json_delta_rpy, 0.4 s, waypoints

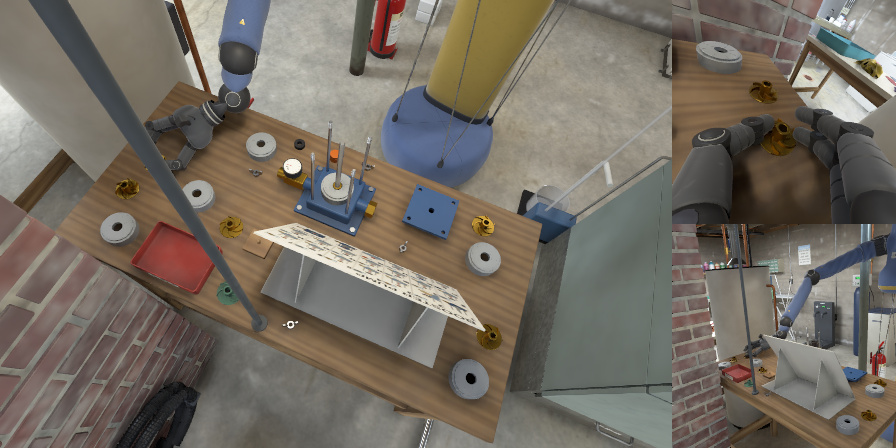R 1131 -483 33, 79 -45 -41, -35 -89 30, 26, tips 0 -25 177, 15 24 178, -15 24 178. Base. Camera 1378 186 900, -37 -19 -91, -55 83 6

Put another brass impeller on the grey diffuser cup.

{"arm": {"position": {"x": 0.0, "y": 0.0, "z": 2.0}, "rotation": {"roll": -0.1, "pitch": 0.1, "yaw": -0.4}, "thumb": {"thumb_x": 0.0, "thumb_y": -1.4, "thumb_z": 0.2}, "index": {"index_x": 0.0, "index_y": -0.2, "index_z": -0.2}, "middle": {"middle_x": 0.0, "middle_y": 0.1, "middle_z": -0.1}}, "base": {"forward": 0.1, "left": 0.0, "turn_left": 0.0}}
